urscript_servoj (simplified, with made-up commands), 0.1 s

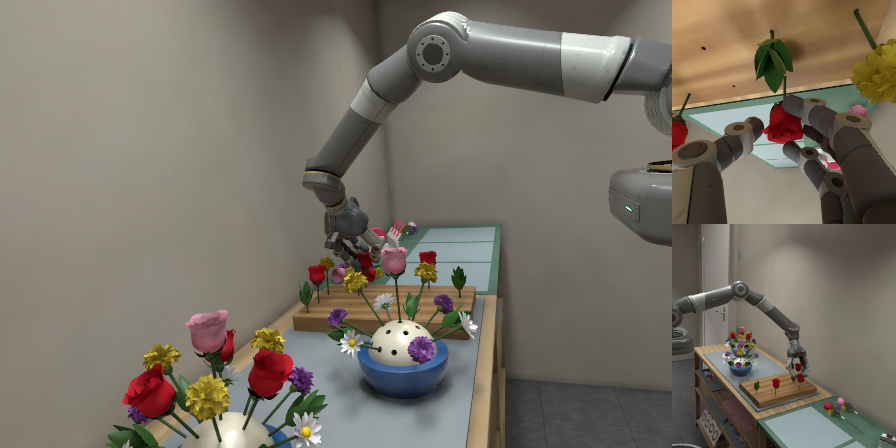R joints 2 65 -22 68 -36 59 1, 696 -321 139, -11 -56 -82, 97 -25 4, 45, tips 0 -35 176, 30 7 178, 0 33 178, -30 10 179. Torso joints 864. Base. Camera 321 837 426, 35 -92 -16, -94 -34 -9
servoj([0.0346, 1.1332, -0.3765, 1.1813, -0.6289, 1.0322, 0.0223])
rq_move(180)
set_thumb([0.000, -0.035, 0.176])
set_index([0.030, 0.007, 0.178])
set_middle([0.000, 0.033, 0.178])
set_ring([-0.030, 0.010, 0.179])
set_torso([0.864])
set_base([0.000, 0.000, 0.0000])

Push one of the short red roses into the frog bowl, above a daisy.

rq_move(209)
set_thumb([0.000, -0.029, 0.174])
set_index([0.030, 0.005, 0.176])
set_middle([0.000, 0.029, 0.177])
set_ring([-0.030, 0.009, 0.177])
set_base([0.000, 0.000, 0.0001])
